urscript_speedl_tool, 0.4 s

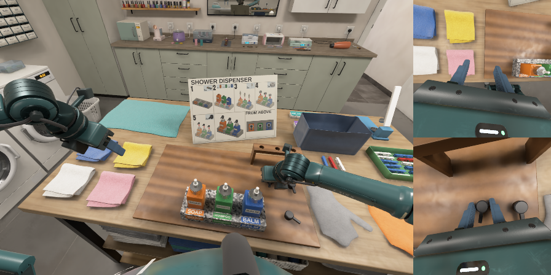R 242 549 379, 3 90 44, 100 -1 -7, 33. L -266 340 337, 15 92 37, 94 -2 -33, 55. Base. Camera 578, 0 66 75, 100 0 0

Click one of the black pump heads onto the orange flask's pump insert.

speedl(in_tool([0.004, 0.001, -0.008, 0.00, 0.00, 0.00]), a=5) # right
rq_move(255) # right
speedl(in_tool([0.000, 0.000, 0.000, 0.00, 0.00, 0.00]), a=5) # left
rq_move(128) # left
set_base([0.000, 0.000, 0.000])
